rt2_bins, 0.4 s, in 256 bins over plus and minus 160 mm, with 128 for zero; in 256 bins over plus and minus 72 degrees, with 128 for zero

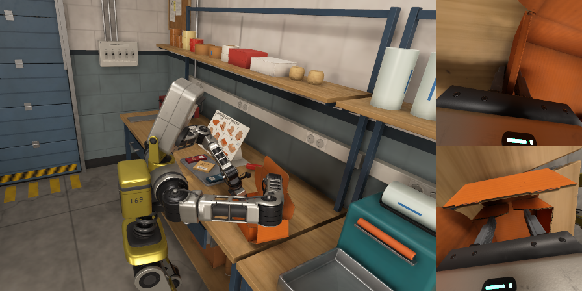R 470 -141 87, -1 0 -100, -100 -4 1, 59. L 472 90 26, 41 0 -91, 1 -100 0, 21. Base. Camera -143 -991 890, 35 84 -41, 93 -36 7

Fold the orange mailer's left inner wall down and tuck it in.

0 128 128 128 128 128 128 112 128 127 131 128 127 129 255 128 128 128
